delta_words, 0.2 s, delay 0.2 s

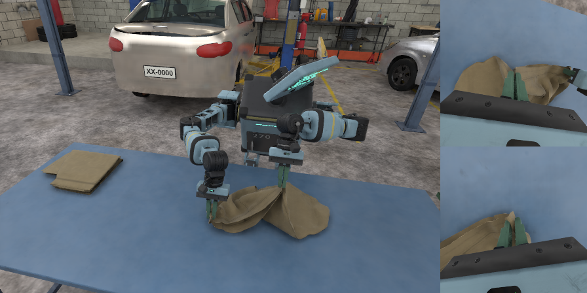R -17 712 708, -6 96 -27, -98 0 20, 8. L 224 574 722, -9 89 -44, -98 0 20, 3. Base. Camera 1588, 1 51 86, 100 -2 0

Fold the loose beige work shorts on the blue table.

R right 11 up 55 away 9 tipnear 3 tipleft 1 close 2 L right 30 up 16 near 2 tipnear 1 close 3 B500500500
